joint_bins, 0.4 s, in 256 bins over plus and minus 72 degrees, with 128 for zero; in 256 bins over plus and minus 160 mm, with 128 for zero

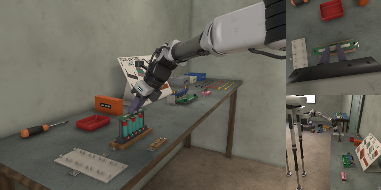R joints -85 98 98 124 115 52 -50, 734 162 112, 58 0 -81, 0 -100 1, 23. Torso joints 637. Base. Camera 318 763 323, 52 -82 -22, -85 -53 -1

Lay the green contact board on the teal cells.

127 125 129 129 134 126 126 27 128 128 128 128
